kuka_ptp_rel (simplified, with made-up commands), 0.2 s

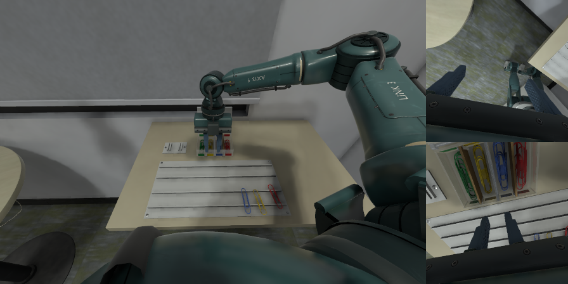R joints 106 40 -114 100 -70 76 -105, 440 -167 66, -15 8 -99, -36 -93 -2, 28. L joints -8 137 20 84 136 -101 11, 389 395 374, 0 0 -100, 0 -100 0, 110. Torso joints 374. Base. Head -22 44. Camera 105 -31 444, 67 -27 -69, -38 -93 0

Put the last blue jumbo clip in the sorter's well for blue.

R: PTP_REL {A1 0.14, A2 4.73, A3 -1.72, A4 6.06, A5 3.69, A6 0.23, A7 -0.54}
L: PTP_REL {A1 -0.01, A2 -0.03, A3 -0.02, A4 0.07, A5 -0.02, A6 0.06, A7 0.02}
